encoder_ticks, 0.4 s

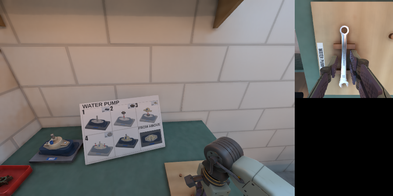R joints 114 94 -76 140 -77 96 -65, 444 -215 33, 0 -1 -100, 100 2 0, 26. Torso joints 603. Base. Camera 248 -3 544, 90 -3 -44, -4 -100 0
3349,3120,1180,3639,1167,3140,1310,26,603,0,0,2048

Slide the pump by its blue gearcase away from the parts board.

3349,3166,1254,3611,1250,3159,1301,26,603,0,0,2048
